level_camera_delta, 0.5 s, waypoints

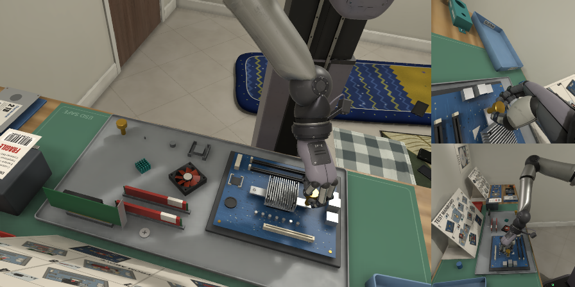R 211 490 347, 1 100 1, 22 1 -97, 17, tips 12 25 104, 20 54 105, 5 55 105, -9 35 47. Base. Camera 1361, 4 73 69, 100 -6 0

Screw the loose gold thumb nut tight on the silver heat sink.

R500500499500638501485t504522492i499489497m500487495r500501500 B500500500
